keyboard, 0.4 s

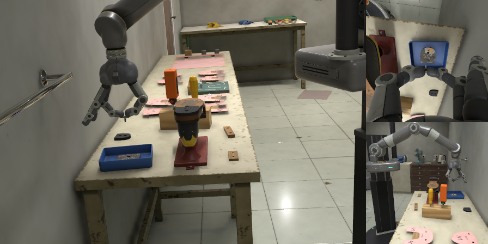R -208 361 1361, 0 100 1, -100 0 1, 1, tips 0 -16 158, 30 110 169, 0 9 160, -30 101 174. Base. Camera 518, -2 28 96, 100 8 0

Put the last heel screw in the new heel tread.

> d60 r34 s17 e1 x1
